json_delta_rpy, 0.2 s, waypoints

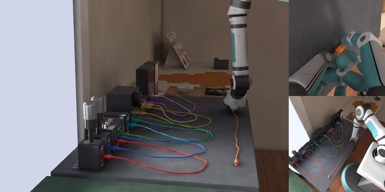R 393 -351 7, 13 -74 -66, -90 -36 23, 27, tips 0 19 126, 25 -8 146, 16 22 146, 16 -9 103, 22 9 79. Base. Camera 407 1730 519, 18 -96 -21, -98 -19 0

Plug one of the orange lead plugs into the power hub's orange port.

{"arm": {"position": {"x": 0.3, "y": -0.2, "z": -9.6}, "rotation": {"roll": -0.1, "pitch": 0.1, "yaw": 0.1}, "grip": 0.26, "thumb": {"thumb_x": 0.0, "thumb_y": 18.7, "thumb_z": -31.7}, "index": {"index_x": 0.2, "index_y": 0.0, "index_z": 0.0}, "middle": {"middle_x": 0.0, "middle_y": -0.2, "middle_z": 0.0}, "ring": {"ring_x": -3.3, "ring_y": -7.8, "ring_z": -9.7}, "little": {"little_x": -2.0, "little_y": -2.0, "little_z": 14.2}}, "base": {"forward": 0.0, "left": -0.1, "turn_left": 0.0}}
